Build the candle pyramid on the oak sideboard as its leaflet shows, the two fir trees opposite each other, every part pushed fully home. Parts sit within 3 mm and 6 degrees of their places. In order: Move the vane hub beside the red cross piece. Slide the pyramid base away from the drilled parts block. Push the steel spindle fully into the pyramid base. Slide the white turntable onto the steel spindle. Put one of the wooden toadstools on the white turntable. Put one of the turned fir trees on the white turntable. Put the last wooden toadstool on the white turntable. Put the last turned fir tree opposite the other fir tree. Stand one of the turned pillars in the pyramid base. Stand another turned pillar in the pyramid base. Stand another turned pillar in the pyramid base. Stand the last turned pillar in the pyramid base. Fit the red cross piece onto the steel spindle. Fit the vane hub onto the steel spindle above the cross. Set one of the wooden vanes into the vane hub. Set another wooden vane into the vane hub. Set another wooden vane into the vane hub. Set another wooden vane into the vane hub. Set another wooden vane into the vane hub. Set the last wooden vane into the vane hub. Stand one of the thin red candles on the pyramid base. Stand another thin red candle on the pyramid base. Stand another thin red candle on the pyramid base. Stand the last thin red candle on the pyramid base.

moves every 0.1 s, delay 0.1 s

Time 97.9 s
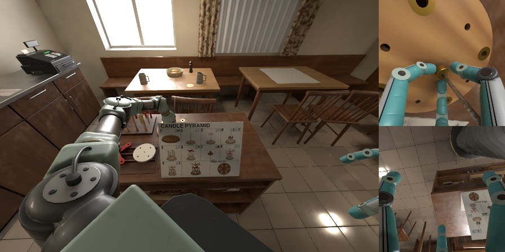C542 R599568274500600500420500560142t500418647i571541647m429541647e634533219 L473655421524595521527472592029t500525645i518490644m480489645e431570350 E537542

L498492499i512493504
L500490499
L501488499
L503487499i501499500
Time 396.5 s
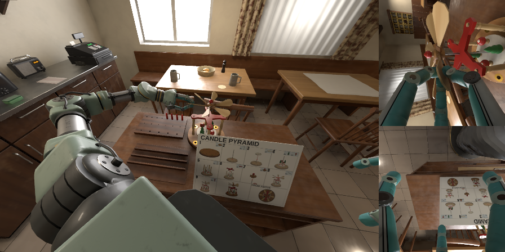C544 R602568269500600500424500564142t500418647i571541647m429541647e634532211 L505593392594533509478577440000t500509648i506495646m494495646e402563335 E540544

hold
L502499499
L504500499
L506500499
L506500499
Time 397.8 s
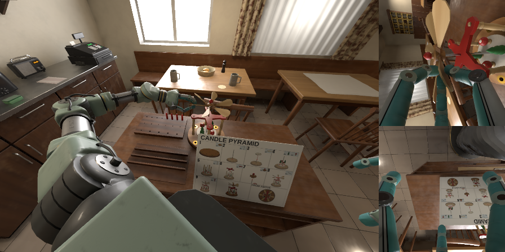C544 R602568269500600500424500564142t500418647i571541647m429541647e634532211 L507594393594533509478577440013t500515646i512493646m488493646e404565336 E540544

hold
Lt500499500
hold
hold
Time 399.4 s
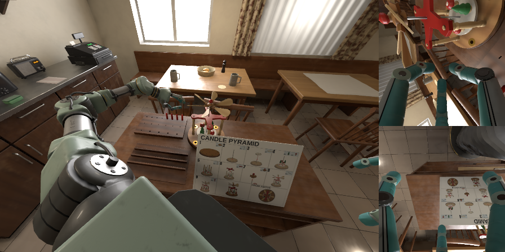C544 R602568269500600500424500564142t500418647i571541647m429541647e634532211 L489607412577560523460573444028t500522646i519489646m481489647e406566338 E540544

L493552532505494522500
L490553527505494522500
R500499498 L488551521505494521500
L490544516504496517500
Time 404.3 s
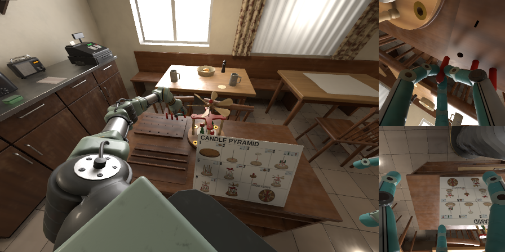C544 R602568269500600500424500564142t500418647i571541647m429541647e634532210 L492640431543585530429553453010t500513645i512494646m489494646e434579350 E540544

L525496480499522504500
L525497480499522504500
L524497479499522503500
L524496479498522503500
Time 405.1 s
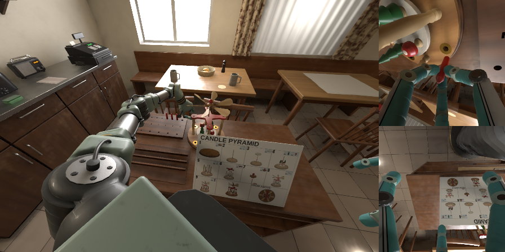C544 R602568269500600500424500564142t500418647i571541647m429541647e634532210 L509640418546589503411546496010t500513645i512494646m489494646e447577354 E540544

L508508492500507500500
Li490504495
hold
hold
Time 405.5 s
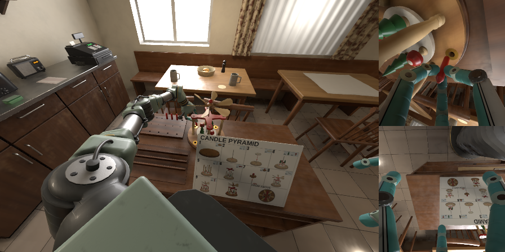C544 R602568269500600500424500564142t500418647i571541647m429541647e634532210 L512642415546589498411546504010t500513645i512494646m489494646e451578354 E540544

hold
hold
L500498497
L499498497m509503495
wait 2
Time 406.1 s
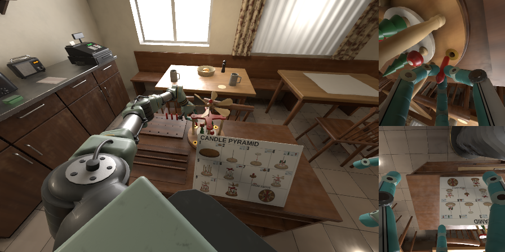C544 R602568269500600500424500564142t500418647i571541647m429541647e634532210 L512642415546589498411546504010t500513645i512494646m489494646e451578354 E540544

hold
L500498498500500503500
L500498498501500506500
L501498497501500508500
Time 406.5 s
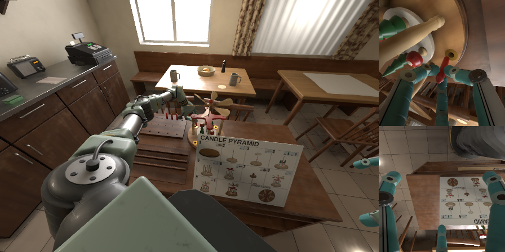C544 R602568269500600500424500564142t500418647i571541647m429541647e634532210 L512642415545589498411545504010t500512645i512494646m489494645e451578354 E540544

L501498497501500509500
L500499497501500509500
L500498498501500508500
L500498498500500506500
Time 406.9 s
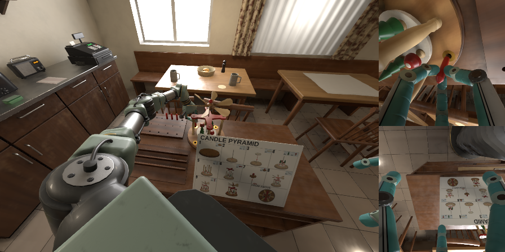C544 R602568269500600500424500564142t500418647i571541647m429541647e634532210 L512643415535594499406535504010t500512645i512494646m489494645e453576355 E540544

L500498498
hold
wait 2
L500499498
L500501498m509502496
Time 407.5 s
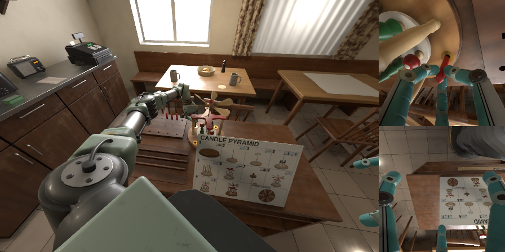C544 R602568269500600500424500564142t500418647i571541647m429541647e634532210 L512643415531595499405531504010t500512645i512494646m489494645e456575356 E540544

L500504498
L500504498
L500504498
L500503498
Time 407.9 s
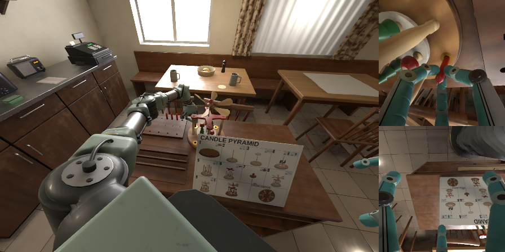C544 R602568269500600500424500564142t500418647i571541647m429541647e634532210 L512644415531595499405531504010t500512645i512494646m489494646e456576356 E540544

L499503498
L499502498
hold
hold
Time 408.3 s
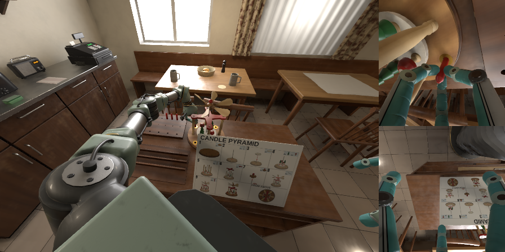C544 R602568269500600500424500564142t500418647i571541647m429541647e634532210 L511646415531595499405531504010t500512645i512494646m489494646e457576355 E540544

hold
L500500498
L500503498
L500505498
L500505498
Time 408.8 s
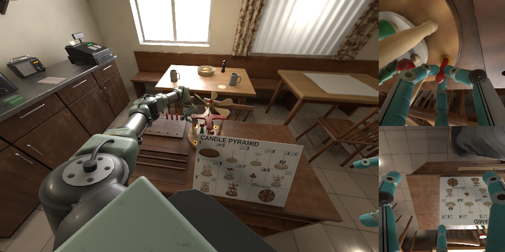C544 R602568269500600500424500564142t500418647i571541647m429541647e634532210 L512647415531595499405531504010t500512645i512494646m489494646e457577355 E540544

L499503498
L500501498t500496498i492503496m506502497
L500500498t500499499i497501499m502501499
Lt500501500i501500500m499500500
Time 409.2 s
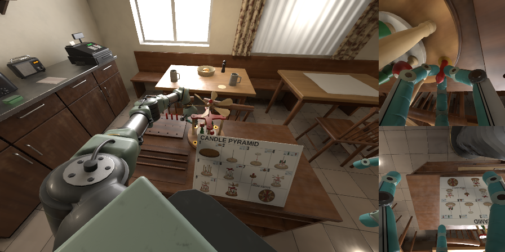C544 R602568269500600500424500564142t500418647i571541647m429541647e634532210 L512649415531595499405531504010t500512645i512493646m489493646e458578355 E540544

Lt500502500i502499500m499499500
Lt500504500i503499500m498498500
Lt500505500i504498500m497498500
Lt500507501i506497500m493496500
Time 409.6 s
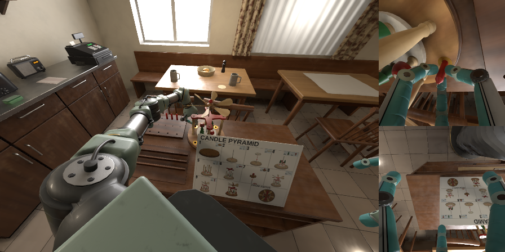C544 R602568269500600500424500564142t500418647i571541647m429541647e634532210 L512649415531595499405531504015t500515645i514492646m487492646e458578355 E540544

Lt500506501
Lm495498501
Li502499501
hold
Lt500501500
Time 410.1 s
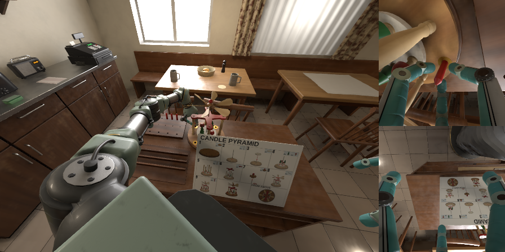C544 R602568269500600500424500564142t500418647i571541647m429541647e634532210 L512649415531595499405531504030t500523646i520489647m480489647e458578355 E540544

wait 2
L495488498
L489481499501499499500i499500499m501500499
L476483502502493498500t500497499i494503498m506503498
L465492506502487497500t500499500i499500500m501500500
L459498511503482496500t500498499i497502499m503502499
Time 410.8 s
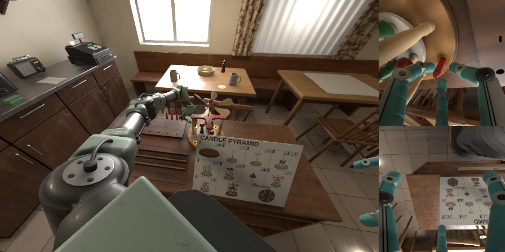C544 R602568269500600500424500564142t500418647i571541647m429541647e633532210 L508645415532595501405532502028t500523646i519489646m481489646e452576355 E540544

L462498515503481495500t500501501i502499501m498499501
L466495518503480495500
L471492519503480494500t500501501
L473489519503480494500
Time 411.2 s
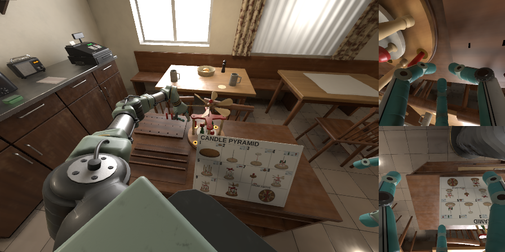C544 R602568269500600500424500564142t500418647i571541647m429541647e634532210 L495644421535593512409537482026t500522646i518490646m482490646e441577353 E540544

L474487518503481493500
L474486516503481493500
L472487513503481492500
L470490507502482491500
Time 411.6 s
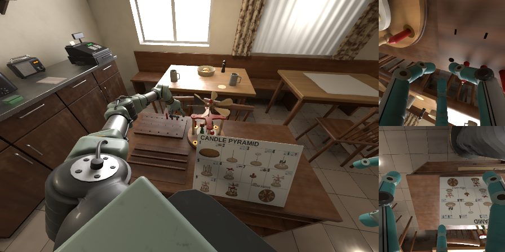C544 R602568269500600500424500564142t500418647i571541647m429541647e634532210 L486641429539589523419545463028t500522647i519489647m481489647e434576351 E540544

L468494501502483491500
L474500499502486493500
L482506500502489495500
L492506500501494497500
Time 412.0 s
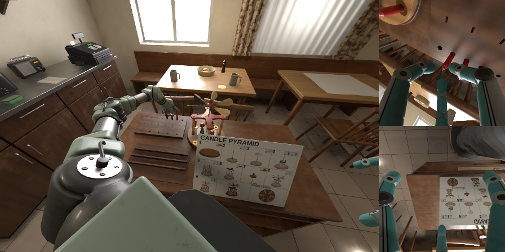C544 R602568269500600500423500564142t500418647i571541647m429541647e634532210 L475639431541585534433553448028t500522647i519489647m481489647e424576347 E540544

L497503500
hold
hold
hold
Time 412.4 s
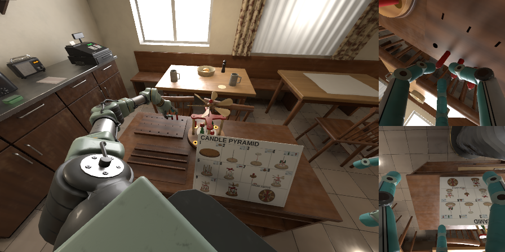C544 R602568269500600500424500564142t500418647i571541647m429541647e634532210 L473641432542583537438555445028t500522647i519489647m481489647e422577346 E540544

L504504501
L507511504
L511518507
L511519508
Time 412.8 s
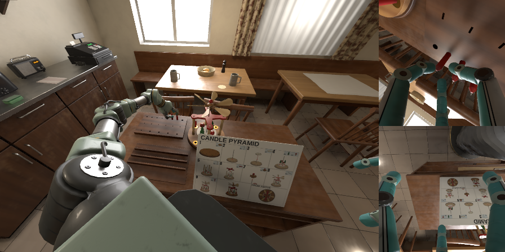C544 R602568269500600500424500564142t500418647i571541647m429541647e634532210 L475644433542583537438556445028t500522647i519489647m481489647e425578347 E540544

L510516506
L507512504
L504506501
hold
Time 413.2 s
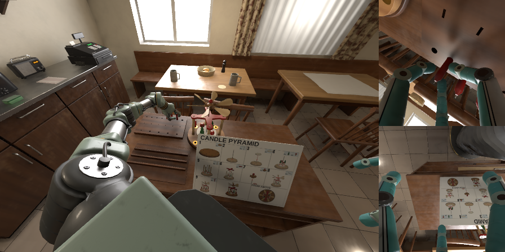C544 R602568269500600500424500564142t500418647i571541647m429541647e634532210 L478650436542583537438555445028t500522647i519489647m481489647e432582348 E540544

hold
Lt500496500i496502500m504502500
Lt500488500i491505500m509505500
Lt500497499i496502498m504502498
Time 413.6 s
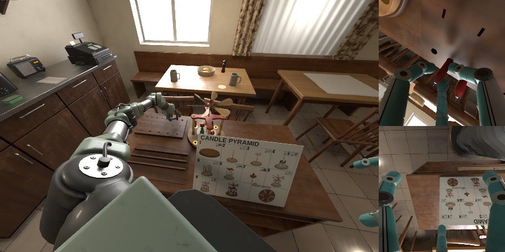C544 R602568269500600500424500564142t500418647i571541647m429541647e634532210 L478650436542583537438556445024t500520647i517490647m483490647e433583349 E540544

Lt500498500i498501500m502501500
Lt500499500i499501500m501501500
Lt500494498i494503498m506503498
Lt500494498i493504497m507504497
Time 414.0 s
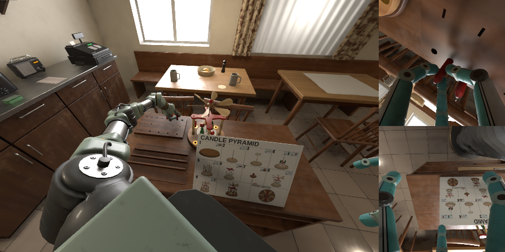C544 R602568269500600500424500564142t500418647i571541647m429541647e634532210 L478650436542583537438555445015t500515647i514492647m486492647e433583348 E540544

hold
Lm505503498
hold
hold
L500491498
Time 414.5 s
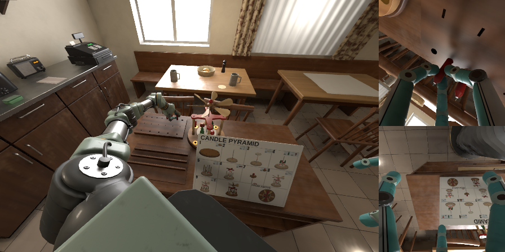C544 R602568269500600500424500564142t500418647i571541647m429541647e634532210 L478650436542583537438555445012t500514646i512493646m488493646e433583348 E540544

L500483498
L502473496500501500500
L505468492500503501500
L513469478499509502500
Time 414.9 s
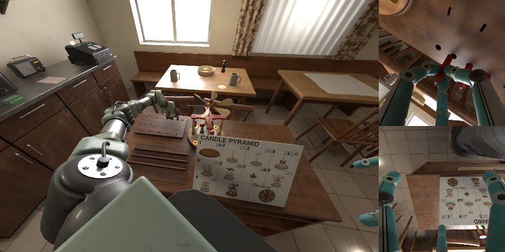C544 R602568269500600500424500564142t500418647i571541647m429541647e634532210 L478645435542583536437555445011t500513646i512494646m488494646e431581348 E540544

L521474463499516504500i495502498m505501497
L520482447499520505500
L513489438499520505500
L505495433498519504500
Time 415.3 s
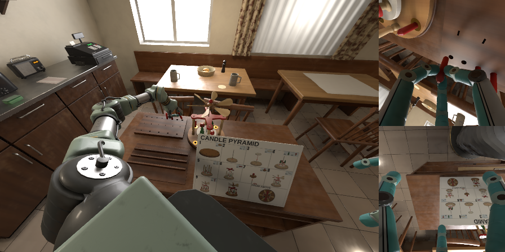C544 R602568269500600500424500564142t500418647i571541647m429541647e634532210 L484637422543586528426552457011t500513646i512494646m488494646e423575347 E540544

L503499431498519503500
L506502431498519502500
L512504433498520502500
L522505438498521501500
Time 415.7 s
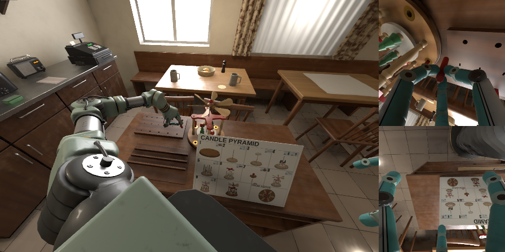C544 R602568269500600500424500564142t500418647i571541647m429541647e634532211 L486637399545588517416548475011t500513646i512493646m488494645e411569341 E540544

L533505444498521501500
L546505459498519500500
L555504474499517500500
L549507487499513500500
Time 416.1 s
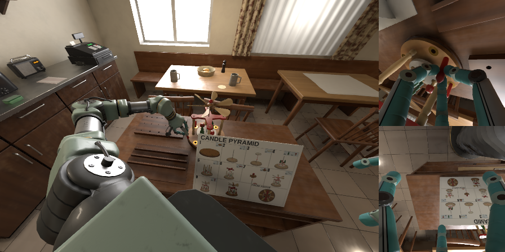C544 R602568269500600500424500564142t500418647i571541647m429541647e634532211 L499639381546588504412547495011t500513646i512493646m488494645e411570341 E540544

L536510493499509500500
L519508496
hold
L501499498
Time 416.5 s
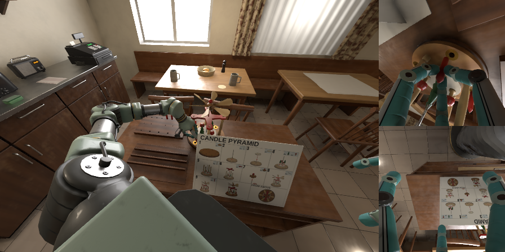C544 R602569269500600500423500564142t500418647i571541647m429541647e634532210 L510642378546589498412546504011t500513646i512493646m488494645e421578345 E540544

hold
Lt500498499i494502497m505501498
hold
hold
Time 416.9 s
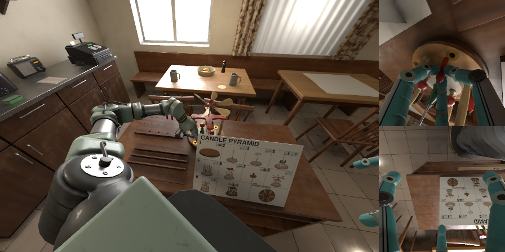C544 R602568269500600500424500564142t500418647i571541647m429541647e634532211 L511642378547588498412547504011t500513646i512493646m488493646e422578346 E540544

hold
L500499499
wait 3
L500498499500497501500
L499498498500493502500
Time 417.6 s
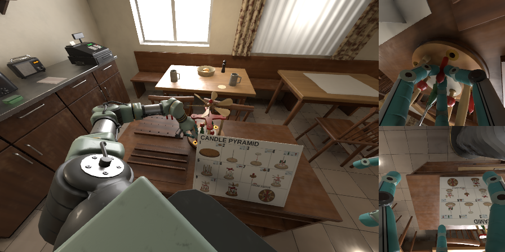C544 R602568269500600500424500564142t500418647i571541647m429541647e634532211 L511643378547588498412547504011t500513646i512493646m488493646e422578346 E540544

L499497498500490503500
L499497497500489504500
L499498497500489504500
L499498497500490504500
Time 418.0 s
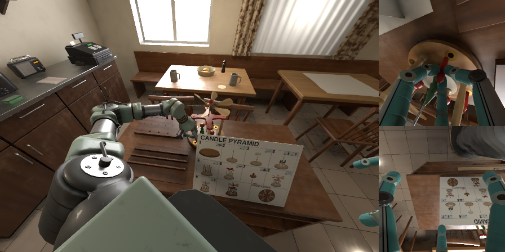C544 R602568269500600500424500564142t500418647i571541647m429541647e634532211 L510642378543590503410543493011t500513646i512493646m488493646e422578346 E540544

L499498498499490504500
L499498498499490504500e505498503
L499498497499489504500
L499498497500489504500
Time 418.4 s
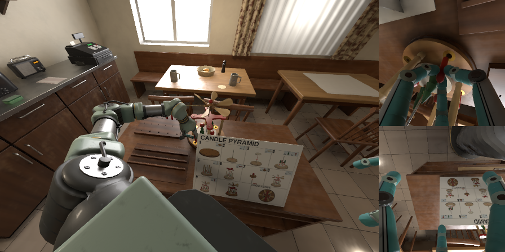C544 R602568269500600500424500564142t500418647i571541647m429541647e634532211 L510643378538592507410539481011t500513646i512493646m488493646e423578346 E540544

L499498497500490504500
L499498498500491503500
L499498498500493502500
hold
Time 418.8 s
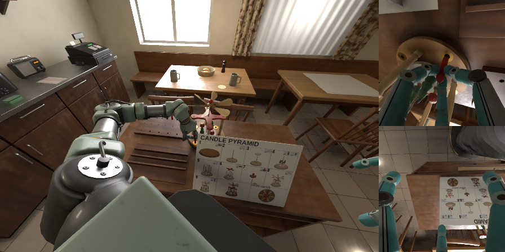C544 R602569269500600500424500564142t500418647i571541647m429541647e634533211 L509643377533594511411535470011t500513646i512493646m488493646e424577347 E540544

Lm506500498
hold
hold
Li494502497
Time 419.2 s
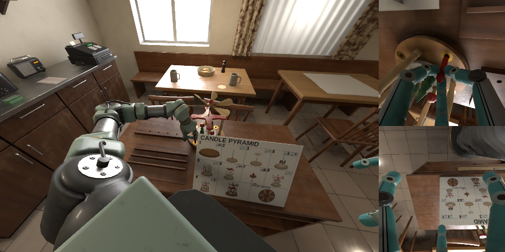C544 R602569269500600500424500564142t500418647i571541647m429541647e634533211 L509642377532594512412534468011t500513646i512493646m489492646e424577347 E540544

Lm505502498
L499499498t500499500i495501498
Lm504502499
hold
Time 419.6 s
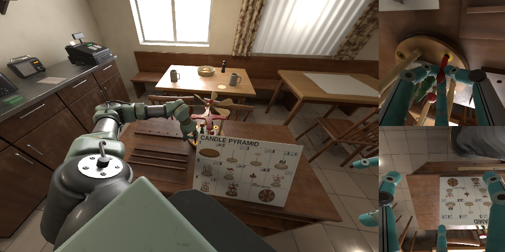C544 R602569269500600500424500564142t500418647i571541647m429541647e634533211 L509643377532594512412534468011t500513646i511493646m488493646e424577347 E540544

Li496501498
hold
hold
L499498499
L499499500499500501500
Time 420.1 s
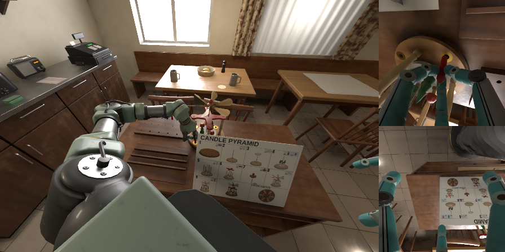C544 R602569269500600500424500564142t500418647i571541647m429541647e634533211 L509643377532594512412534468011t500513646i511493646m488493646e424577347 E540544

L499501500
L499504499
L500504498m505502497
L500504498
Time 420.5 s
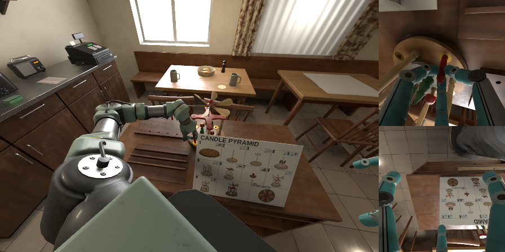C544 R602569269500600500424500564142t500418647i571541647m429541647e634533211 L509644377531594511411533468011t500513646i511493646m488493646e424578347 E540544

L500503499t500498499
L500503499
hold
Li495502498
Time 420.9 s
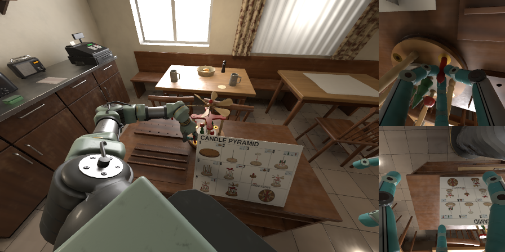C544 R602569269500600500424500564142t500418647i571541647m429541647e634533211 L509645377531594511411533468011t500513646i511493646m489493646e425578347 E540544

hold
hold
L502499499t500495497i492503496m509504496
L504499499t500492496i489505494m511505494
L505500499500500499500m512506494
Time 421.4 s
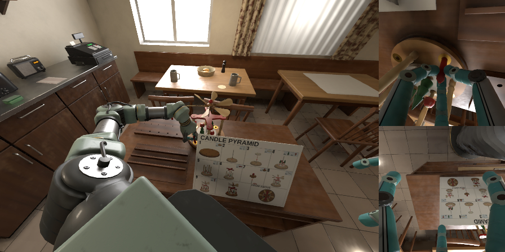C544 R602569269500600500424500564142t500418647i571541647m429541647e634533211 L509646377531594511411533468010t500512646i511493646m489493646e425579347 E540544

L505500499i489505494
L504502499
L503503499
L501505499
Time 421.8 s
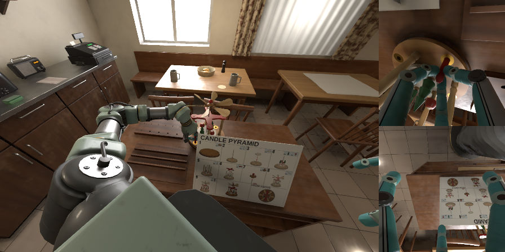C544 R602569269500600500424500564142t500418647i571541647m429541647e634533211 L511646378532594511412534468009t500512645i511493645m489493646e426580347 E540544

L500505499
L500504499
L500503499
hold
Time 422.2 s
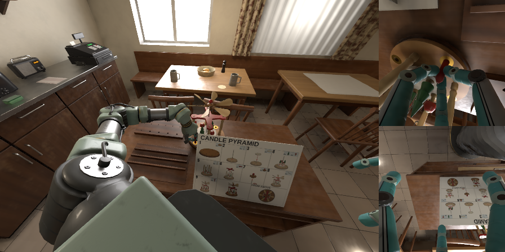C544 R602569269500600500424500564142t500418647i571541647m429541647e634533211 L511649378532594511411534468009t500512645i511493646m489493646e427581347 E540544

Lt500495498i491504496m509504496
Lt500498500i497502499m503502499
Lt500501500i501500500m499500500
Lt500502500i502499500m498499500
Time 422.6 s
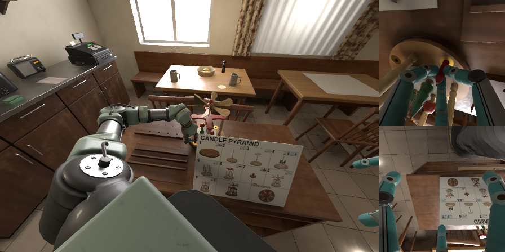C544 R602569269500600500424500564142t500418647i571541647m429541647e634533211 L511649378532594511412534468010t500512646i512492646m489492646e427581347 E540544

Lt500504499i503499499m497499499
Lt500505500i503498500m497498500
Lt500508501i506497500m494497500
L500498499501500500500
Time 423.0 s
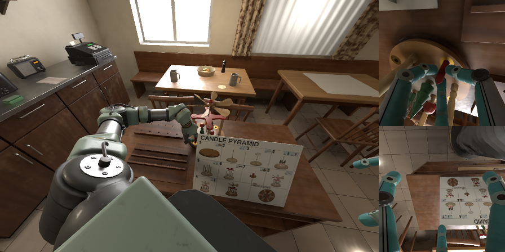C544 R602569269500600500424500564142t500418647i571541647m429541647e634533211 L511649378532594511412534468018t500516645i515491646m486491646e427581347 E540544

Lt500505501m496498501
Li502499501
Lm498500500
Lm499500500
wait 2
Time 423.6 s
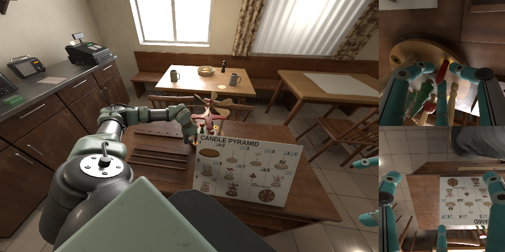C544 R602569269500600500424500564142t500418647i571541647m429541647e634533211 L511649378532594512412534468030t500523646i520488647m480489647e427581347 E540544

L495488498t500499500i499501500m501500500
L489477499500499499500
L477468508502496498500
L466468520503493497500
L459474533504491496500
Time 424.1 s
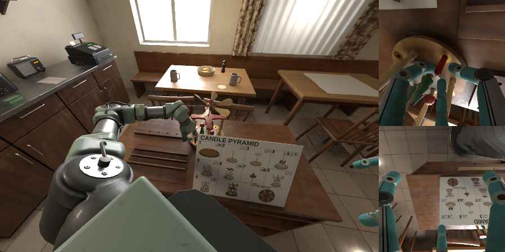C544 R602569269500600500424500564142t500418647i571541647m429541647e634533210 L507643378533594513412535467028t500522646i519489647m481489647e423577346 E540544

L457481542504490495500
L458487548504490495500
L459492551504491495500
L460496552503491495500
